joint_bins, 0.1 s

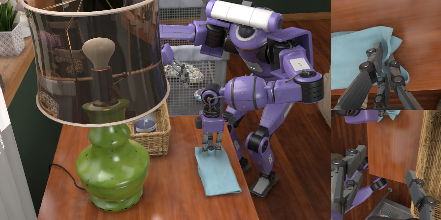R joints 129 71 -58 96 123 -96 29, 600 -62 883, -21 40 -89, 49 -75 -45, 80. L joints 130 72 -89 112 89 -80 28, 617 131 660, 6 6 -100, -66 -74 -8, 2. Torso joints 145. Camera 1663 843 1652, -63 -57 -54, -66 75 -2

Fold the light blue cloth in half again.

128 128 128 128 128 128 128 160 129 129 131 130 133 128 129 8 128
